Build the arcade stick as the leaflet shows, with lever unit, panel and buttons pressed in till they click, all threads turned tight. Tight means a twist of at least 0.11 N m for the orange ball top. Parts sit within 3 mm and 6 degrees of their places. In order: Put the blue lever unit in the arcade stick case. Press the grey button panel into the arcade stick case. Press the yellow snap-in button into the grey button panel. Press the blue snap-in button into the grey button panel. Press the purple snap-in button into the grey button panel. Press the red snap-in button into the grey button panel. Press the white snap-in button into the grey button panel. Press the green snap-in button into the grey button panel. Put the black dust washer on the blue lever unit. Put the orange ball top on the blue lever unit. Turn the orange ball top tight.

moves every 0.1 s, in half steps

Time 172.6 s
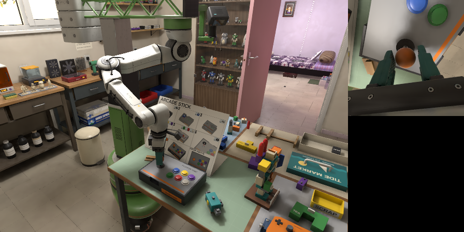C526 R484652448500600500503500400043e427558495

R500498500500388500500
R500500500500388500500
R500498500500388500500
R500500500500388500500e505478488
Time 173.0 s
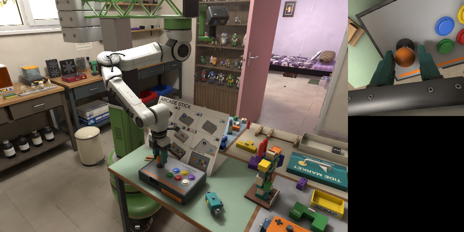C526 R484652448500600500574500433043e428553492

R498498500500388500500
R500500500500388500500e505482490
R500498500500396500500
R500500500500434502500
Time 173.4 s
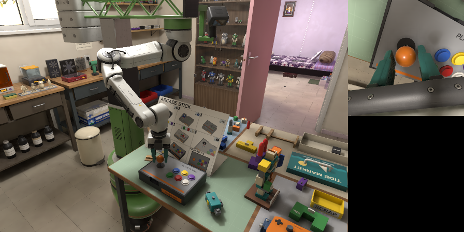C526 R484652448500600500600500502043e429548490

R500500500500474500500
hold
R500498500500500500496
R500498500
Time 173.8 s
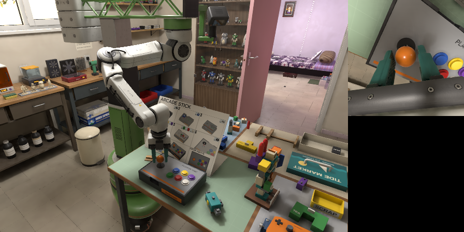C526 R484652448500600500600500507043e429548490

hold
hold
R500500500500500500496
R500500500500500500496
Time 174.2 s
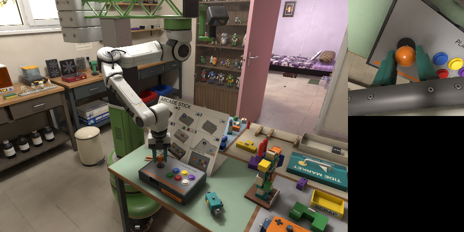C526 R484652448500600500600500507035e429548489

R500500500500500500496
R500500500500500500496
hold
R500500500500500500496
R500500500500508500500
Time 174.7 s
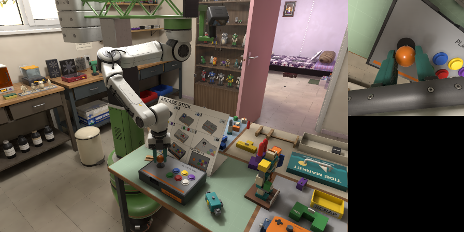C526 R484652448500600500600500506034e429548489

R500500500500546500505e495512508
R500500500500586500500
R500500500500606500500
R500500500500610500500e495526512
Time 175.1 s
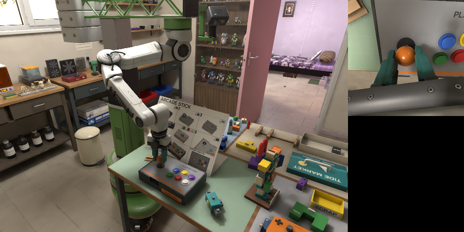C526 R484652448499600500586501449033e428550491

R502500500500612500500
R502500500500612500500
R502500500500612500500
R504500500500612500500e495528514
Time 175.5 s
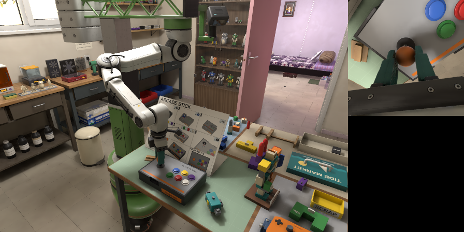C526 R484652448499600501522501402033e427555494

R504500498500612498500
R504500498500612498500
R504500498498612500500
R504500496498612500500e497532516
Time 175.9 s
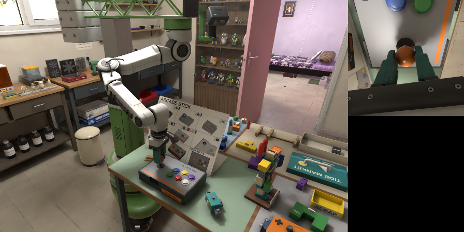C526 R484652448499600501445500416033e426560497

R504500496498612498500
R504500496498612498500
R502500496498614500500e501536518
R500500498500616500505
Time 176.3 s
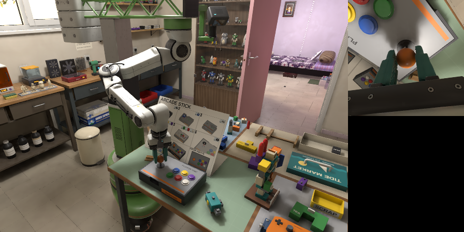C526 R484652448500600500402500481034e426567501

R500500500500616500500
R500500502500614500500
R500500502500616500500e506544522
R502500502500614498500
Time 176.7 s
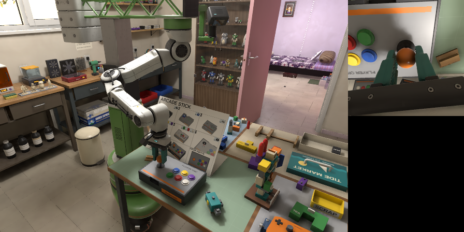C526 R484652448500600500418500557035e426575505

R502500500500614498500
R502500500500616500500
R502500500500614500500e517550519
R504500500500614500500
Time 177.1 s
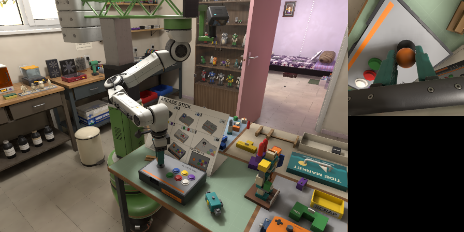C526 R484652448500600500485500599034e429584509

R504500498500616498500
R502500498498616500500
R500500498498616500505
R500500498498606500500
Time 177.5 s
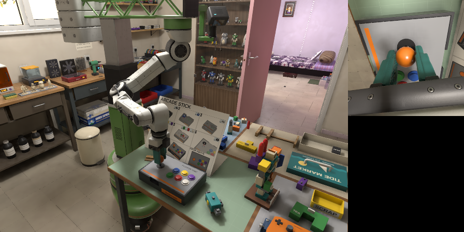C526 R484652448500600500560500580035e433594513

R500500498500570500500
hold
hold
R500500498500502500505
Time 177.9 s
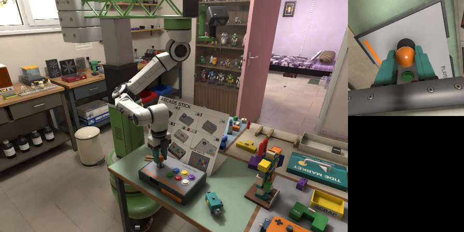C526 R484652448500600500576500565033e435598514

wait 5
R500500498498500500510
R500500498498500500509
hold
hold
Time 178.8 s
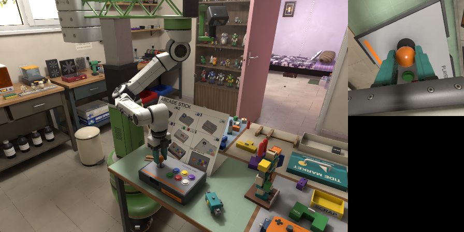C526 R484652448500600500577500564035e435598515

hold
R500500500
hold
hold
R500482500500498500540
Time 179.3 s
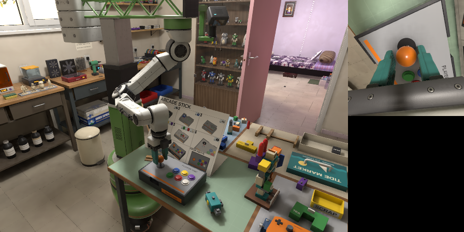C526 R484652448500600499576500564042e435598515

R500462500500498500540e497490492
R500438500500500500540
R500422502500500500540
R500412500500500500540e499486480
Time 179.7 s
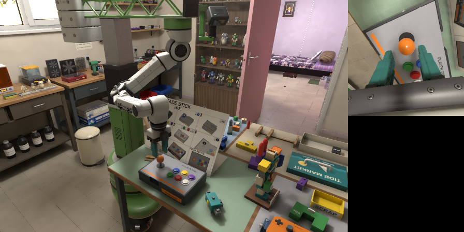C526 R484640448500600499576500565049e433594512

R500412500502500500540e511502479
R502424500502500500536e516510477
R498438500e513504479
R500460500e505500486
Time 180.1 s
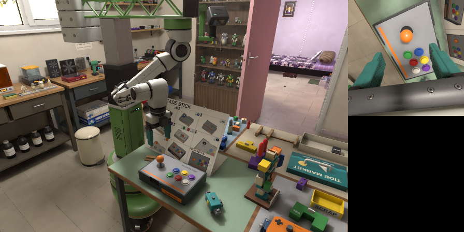C526 R484624448500600500576500565085e436595508

R498482500
hold
hold
hold
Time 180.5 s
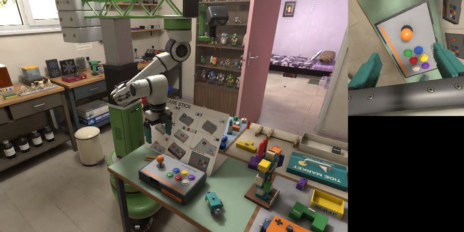C526 R484622448500600500576500565094e436594507

hold
hold
hold
hold
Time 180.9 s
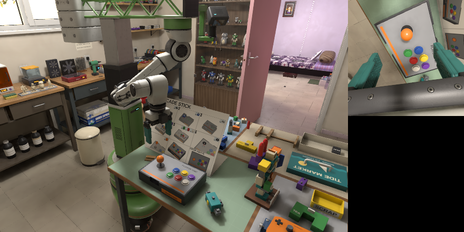C526 R484622448500600500576500565094e436594507

hold
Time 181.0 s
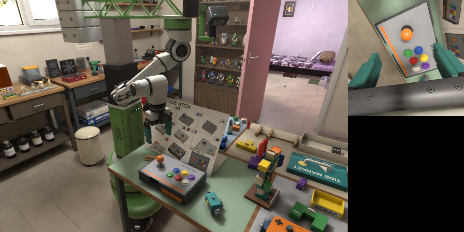C526 R484622448500600500576500565094e436594507

R500498500
done
